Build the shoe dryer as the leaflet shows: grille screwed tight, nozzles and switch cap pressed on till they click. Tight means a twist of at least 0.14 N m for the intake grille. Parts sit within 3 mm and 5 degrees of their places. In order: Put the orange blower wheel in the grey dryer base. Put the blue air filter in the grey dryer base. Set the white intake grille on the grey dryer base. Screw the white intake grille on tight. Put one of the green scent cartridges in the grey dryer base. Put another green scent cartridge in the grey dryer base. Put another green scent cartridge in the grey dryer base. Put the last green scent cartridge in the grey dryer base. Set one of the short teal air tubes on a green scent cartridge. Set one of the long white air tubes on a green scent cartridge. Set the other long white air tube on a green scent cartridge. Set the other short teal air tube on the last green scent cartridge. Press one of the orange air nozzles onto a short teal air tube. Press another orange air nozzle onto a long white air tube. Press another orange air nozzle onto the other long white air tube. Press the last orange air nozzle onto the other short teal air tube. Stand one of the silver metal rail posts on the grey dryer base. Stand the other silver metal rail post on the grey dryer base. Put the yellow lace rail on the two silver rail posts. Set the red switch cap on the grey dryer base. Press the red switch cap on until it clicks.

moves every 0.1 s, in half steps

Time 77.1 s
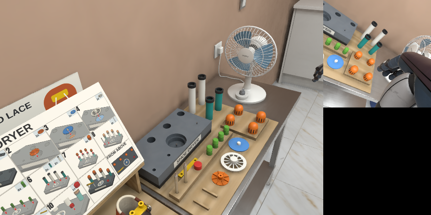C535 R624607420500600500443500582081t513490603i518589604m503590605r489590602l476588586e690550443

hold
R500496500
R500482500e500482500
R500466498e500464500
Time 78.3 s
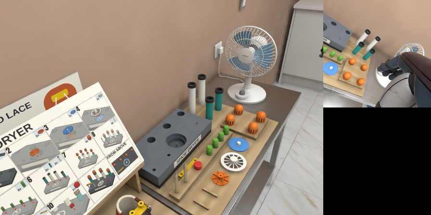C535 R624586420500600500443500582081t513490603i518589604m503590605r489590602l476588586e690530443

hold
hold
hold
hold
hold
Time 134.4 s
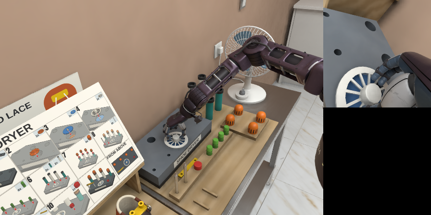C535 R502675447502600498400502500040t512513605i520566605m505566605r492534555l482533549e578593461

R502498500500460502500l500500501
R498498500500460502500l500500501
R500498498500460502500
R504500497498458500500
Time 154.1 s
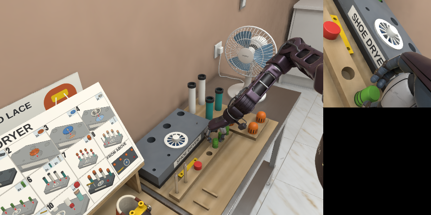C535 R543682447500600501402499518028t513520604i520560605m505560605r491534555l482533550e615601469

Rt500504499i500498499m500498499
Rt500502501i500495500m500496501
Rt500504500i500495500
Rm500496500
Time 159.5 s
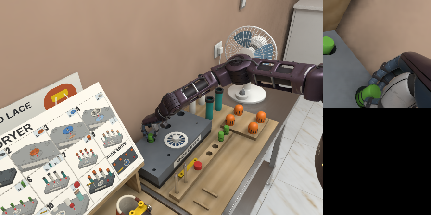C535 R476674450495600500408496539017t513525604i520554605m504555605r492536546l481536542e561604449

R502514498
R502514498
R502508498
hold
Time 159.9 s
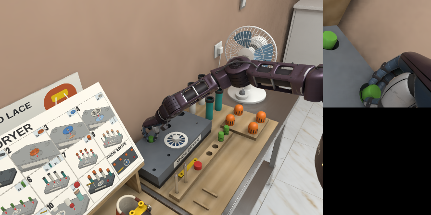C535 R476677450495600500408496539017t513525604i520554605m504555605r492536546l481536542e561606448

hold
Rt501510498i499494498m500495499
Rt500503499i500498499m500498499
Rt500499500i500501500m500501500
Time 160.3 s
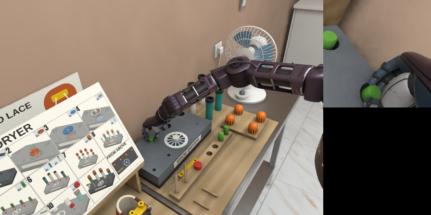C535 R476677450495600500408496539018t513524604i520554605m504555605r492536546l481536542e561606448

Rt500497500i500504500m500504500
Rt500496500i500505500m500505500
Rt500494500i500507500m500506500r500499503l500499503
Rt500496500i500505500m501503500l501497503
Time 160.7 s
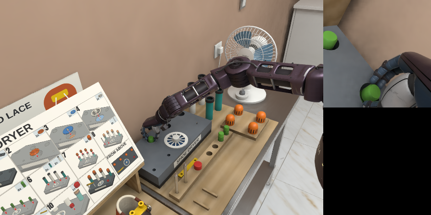C535 R476677450495600500408496539030t513518604i520560605m505561605r492535548l481535544e561606448

R500500498r500498506l500499503
Rr500499503l501498503
Rl500500504
Rr500500502
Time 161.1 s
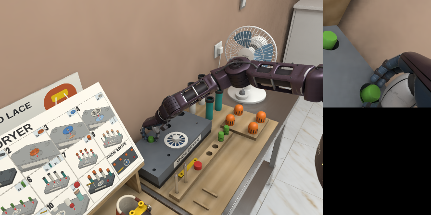C535 R476677450495600500408496539032t512517604i520562605m505561605r492534552l482533548e561606448

hold
R502496498l500500501
R504476497r500500502
R512456498t500498500i499502500m500503500
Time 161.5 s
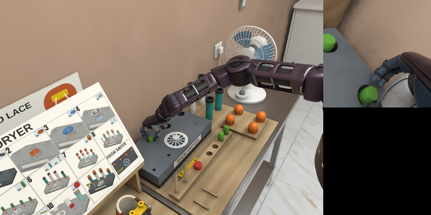C535 R476674450495600500408496539032t513517604i520562605m505561605r492534554l482533549e561605448

R547458501l501500501
R583472504500498498500i500501500m500502500e571468556
R604486507500496498500e585476558
R612496508499496496500e593486553
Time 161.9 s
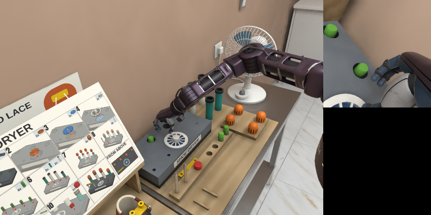C535 R494669452495600500407496537036t512515604i520563605m506564605r492534555l482533550e574599459

R614502508e600492546
R616504505499496496500e601498538
R616506505e599496530
R614510508499496496500
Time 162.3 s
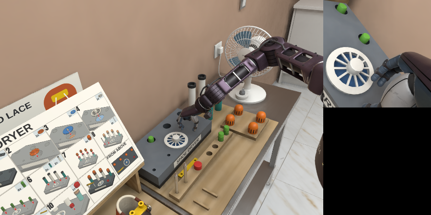C535 R518670454497600500406497535036t512515604i520563605m506564605r492534555l482533550e596598467

R614510508
R614510508499496496500
R612510508
R604512505499496496500
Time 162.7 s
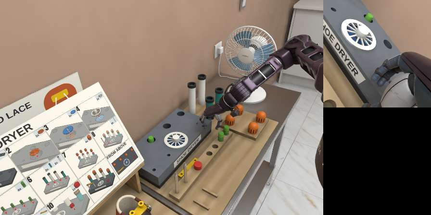C535 R542672456499600500406499533036t512515604i520563605m506564605r492534555l482533550e619598469

R577520503
R543526502
R516520500
hold
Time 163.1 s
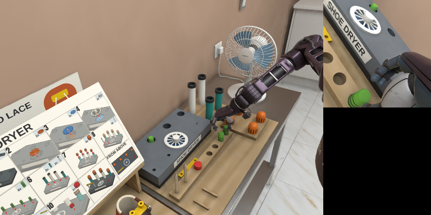C535 R551676457500600500405500532036t512515604i520563605m506564605r492534555l482533550e629599468

hold
hold
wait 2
R498500498
R496500499
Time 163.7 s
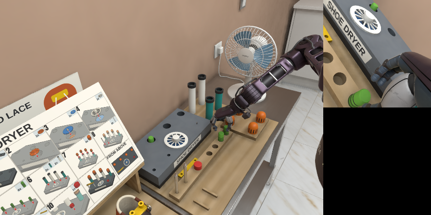C535 R551676457500600500405500532036t512515604i520563605m506564605r492534555l482533550e629599468

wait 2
R500500498
hold
R500506498
R500518498
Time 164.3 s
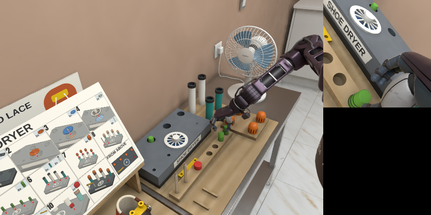C535 R550677457500600500405500532036t512515604i520563605m506564605r492534555l482533550e628599468

R500526498502500500500t500502500i500499500m500499500
R500528498t501507499i499497499m500497499r500500499l500500499
R500520498t500502500i500499500m500499500r499500500l500499500
R500510498t500507499i500497500m500497499r500500499l500500499
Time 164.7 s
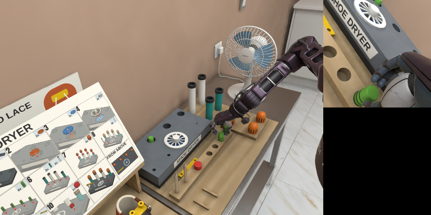C535 R550682457500600501405500532030t513520604i520561605m505562605r492534555l482533550e625600468

Rt500500501i500501500m500500501r500500501l500500501
Rt500506499i500498500m500497500r500500499l500500499
Rt500502501i500496501m500496501r500500501l500500501
Rt500503500i500496500m500495500
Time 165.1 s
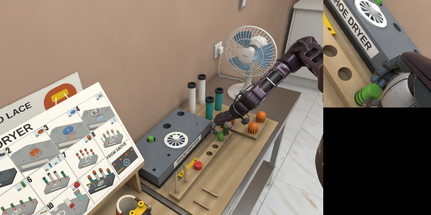C535 R550682457500600501405500532024t513523604i520560605m505559605r492534555l482533550e625600468

Rt500502501i500495500m500495500
Rt500503500i500494500m500495500
Rt500499500m500497500
Rt500504499i500499500l500500499
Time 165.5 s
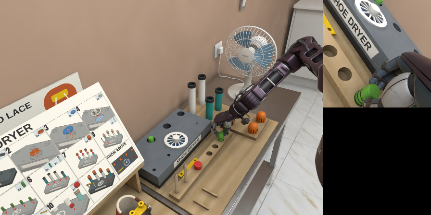C535 R550682457500600501405500532020t513523605i520555606m506555606r492534556l482533551e625600468

Rt501511497i499498499m500497498r500500498l500500498
Rt502517495i499496498m500495497
Rt501516495i499494498m499494497r500500497l501500498
Ri499492497m499492497l501501498
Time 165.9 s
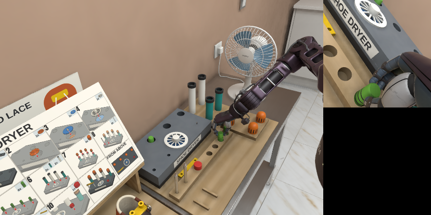C535 R550682457500600501405500532017t513525604i520556605m505555605r492534554l482533549e625600468

Rr500500498
Ri499492498r500500498l500500498
Rr500500498l500500498
R500488498
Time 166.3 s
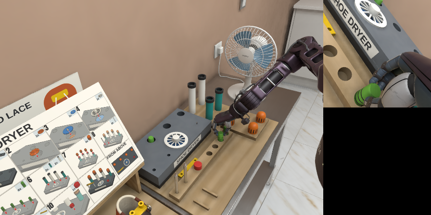C535 R550682457500600501405500532017t513525604i520555605m505554605r492534551l482533546e625600468

R500468498m500493498r500500498l500500498
R492448499
R476436503500502500500
R453434511500506500500r500501498l500501499
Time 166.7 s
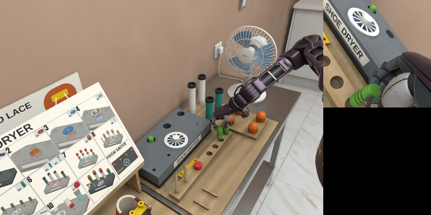C535 R549675457500600501405500532017t513525604i520555605m505555605r492534549l482533544e628599468

R428442519500510498500
R410454523500512498500e423484511
R401466525500512500500e408480507
R399478525500512502500m500493497r499501499l500501499
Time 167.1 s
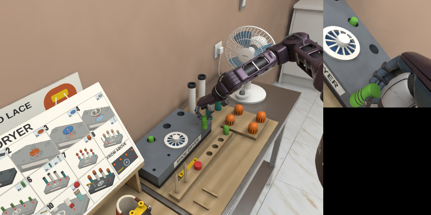C535 R531662462501600500408500540017t513525604i520555605m505555605r492535548l482534544e614595470

R397486525500514500500
R397490527502514500500
R395492527502514502500
R399494525502514502500
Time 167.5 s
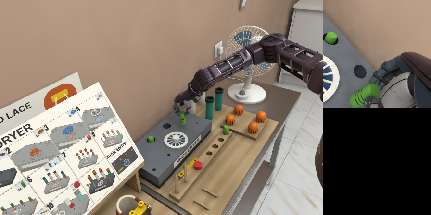C535 R508660468501600500413501549017t513525604i520555605m505554605r491536547l482535543e592594467

R404498524502512502500e402502466
R426508519502510502500
R463524509
R492528501
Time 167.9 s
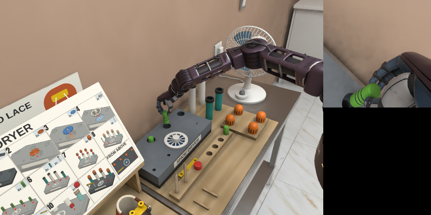C535 R492662472501600500416501555017t513525604i520555605m505554605r491536547l482535543e576596460

R502516500
hold
hold
hold
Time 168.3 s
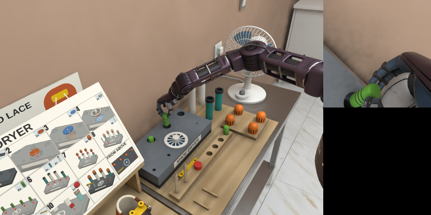C535 R492664472500600500416500555017t513525604i520555605m505554605r491536547l482535543e576597460

hold
R504498497
hold
R504496497
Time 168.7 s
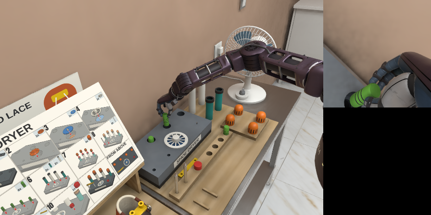C535 R492664472500600501416500555017t513525604i520555605m505554605r491536547l482535543e576597460

hold
hold
hold
R506508497503500504500
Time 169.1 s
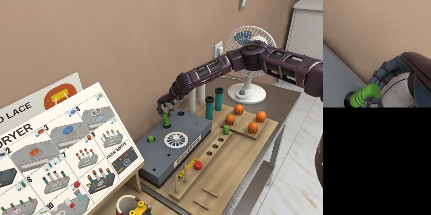C535 R493664472500600501416500555017t513525604i520555605m505554605r491536547l482535543e576597460

R507518495503500508500
R507530495503500508500
R503536495
R501534496
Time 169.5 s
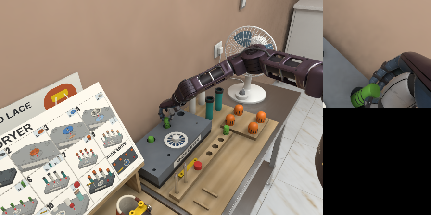C535 R494671472496600502417495555017t513525604i520555605m505554605r491536547l482535543e577601460

R499526496
R500518498
R502514498
R502514498
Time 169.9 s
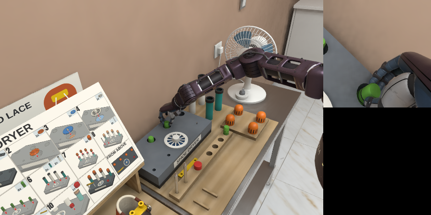C535 R493675472496600502417495555017t513525604i520555605m505554605r491536547l482535543e576604459

R502514498
R502510498
hold
hold
Rt500507499i499496499m500496499
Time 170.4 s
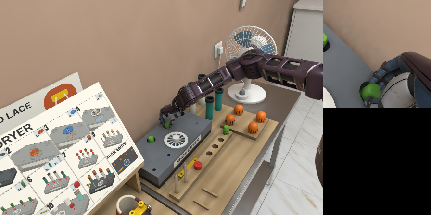C535 R493677472496600502417495555017t513525604i520555605m505555605r491536547l482535543e576605459

Rt500499500i500499500m500499500
Rt500498500i500502500m500502500
Rt500496500i500504500m500504500
Rt500493500i500506499m500506499r500500501l500500501
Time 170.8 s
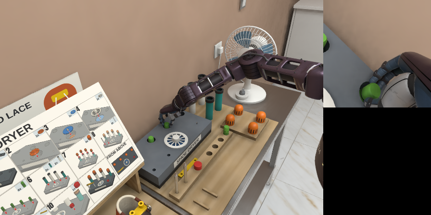C535 R493677472496600502417495555021t513524604i520558606m505557606r491536547l482535543e576605459

Rt500491500m500505499r500497503l501498504
Rt500491501i500502500m500503500r500499505l500499503
Rt500492501r500499503l501498504
Rt500493501r500500502l500500503
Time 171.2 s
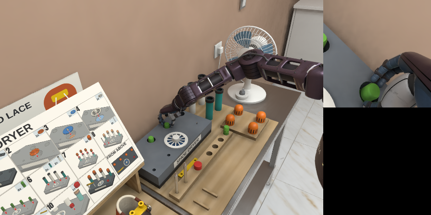C535 R493677472496600502417495555031t513518604i520562605m505562605r491534551l482533547e576605459

Ri500499500m500499500r500500502
Rt500494501l500500501
Rr500500502l500500501
R502492498
R502474498t500496500r500500502e501478504
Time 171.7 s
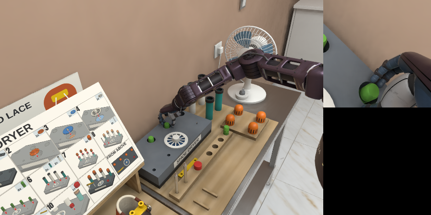C535 R493676472496600502417495555036t513513605i520561605m505561605r491534554l482534549e576605459

R518462495500500500500i500502500m500502500e522472515
R549462493500498498500t500502500e548472527
R578474493500496498500
R594490490500496498500m500501500
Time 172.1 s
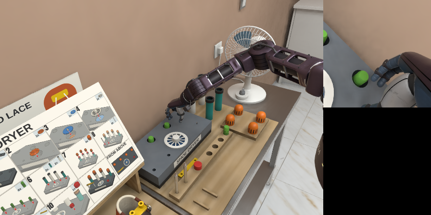C535 R505670471496600502416496554037t513514605i520563605m505563605r491534555l482534549e585599464

R602502489498496498500
R603506489498496498500
R603506489499494496500
R603506489499494496500
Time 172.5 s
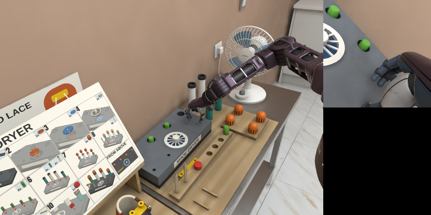C535 R527671469498600502414497551036t513514605i520563605m505564605r491534555l482534549e606599469

R603506489497496496500
R603506489497496496500
R599506488500496498500
R598506490500496498500
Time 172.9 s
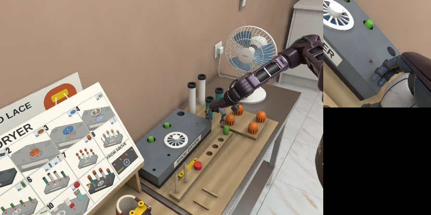C535 R549672467499600501412498548036t513514605i520563605m505564605r491534555l482534549e627599468

R581512490497496496500
R549522493
R520522497500498498500
R506512499
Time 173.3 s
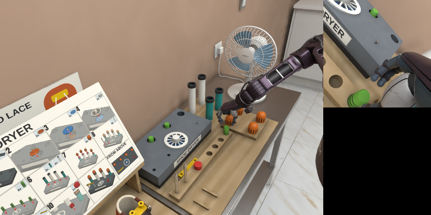C535 R559676467500600500411500546036t513514605i520563605m505564605r491534555l482534549e637598466

hold
hold
hold
hold
R498500498
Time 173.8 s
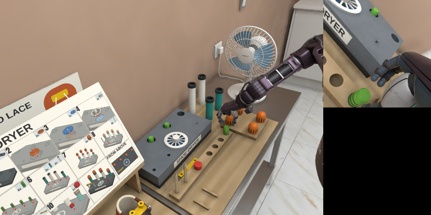C535 R559676467500600500411500546036t513514605i520563605m505564605r491534555l482534549e637598466

R494500499
hold
hold
hold
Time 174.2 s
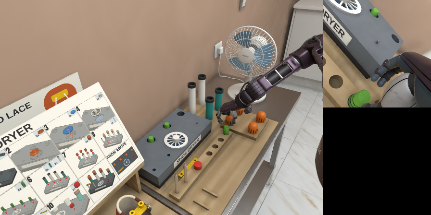C535 R558676467500600500411500546036t513514605i520563605m505564605r491534555l482534549e636598466

R502512498500500502500
R502526498t500505500i500496500m500496500l501499501
R500528498t500506499i499498500m500498500
R500524498t500504499i500497500m500497500
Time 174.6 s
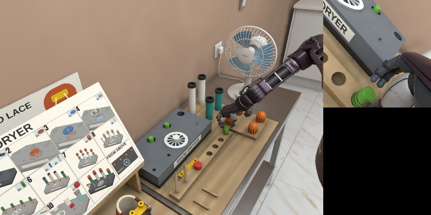C535 R558680467499600500411499546031t513518605i520561605m505561605r491534555l482533550e634599467

R500516498t500506499i500497500m500497500
R500504498500500500500t500499500i501500500m500499500
Rt500499500i500499500
Rt500503500i500495500m500495500
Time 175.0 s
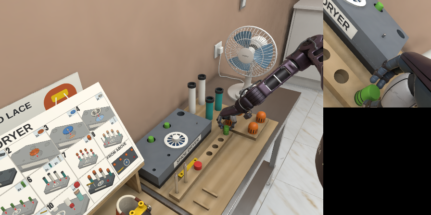C535 R558682467500600500411500546026t513521604i520560605m505559605r491534555l482533550e633599467

Rt500504500
Ri500495500m500495500
Rt500499500i500495500m500495500
Rt500502499i499498499m500498499
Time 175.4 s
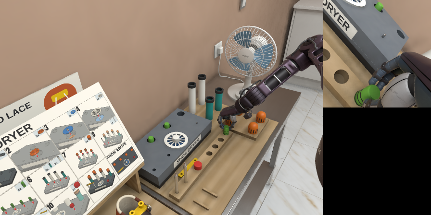C535 R558682466500600500411499546020t513522604i520555606m505555606r491534555l482533550e633599467

Rt501509498i499497499m500497498r500500499l500500499
Rt501516496i499496499m500496498r500500497l500500498
Rt501516496i499494498m500495498l501500498
Ri499492498m500493498l501500498
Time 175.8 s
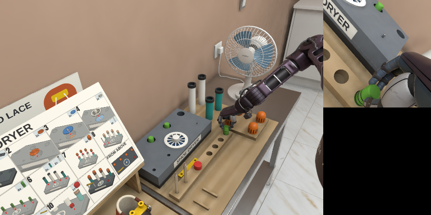C535 R558682467499600500411499546018t513524604i520554606m505554605r491534553l482533548e633599467

Rm500492497r500500498l501500498
Rr500500498l500500498
Rr500500498l500500498
hold
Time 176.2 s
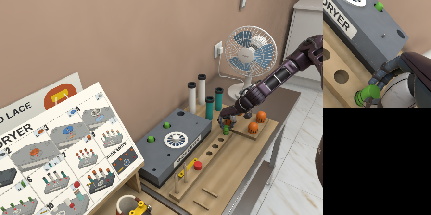C535 R558682467500600500411500546017t513524604i520554605m505554605r492533551l482533546e633599467

R500496498r500500498l500500498
R500480498
R496462501
R489444506500502500500r500501499l500501499
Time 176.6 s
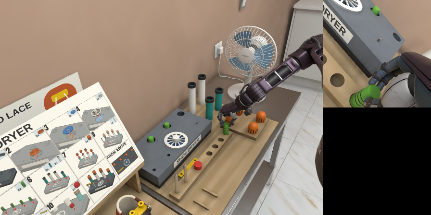C535 R558678467500600500411500546017t513524604i520554605m505554605r492533549l482533544e635598466

R475434512500504500500
R453436525500508500500
R431446536500512500500
R417460542500514500500r500501499l500501499
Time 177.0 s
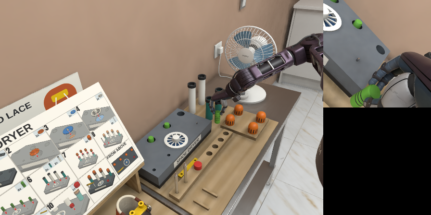C535 R547664473499600500415500553017t513524604i520554605m505554605r492534548l482534544e632597467

R412470545500514500500
R410480548502514500500e407490514
R412488547502516500500e404484508
R410488550502516500500r500501499
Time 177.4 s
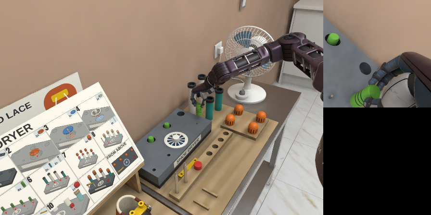C535 R527661484500600499421500562017t513524604i520554605m505554605r492535547l482535543e613596470

R412492549502516500500
R416496547502516500500
R425504541502514502500
R455518525
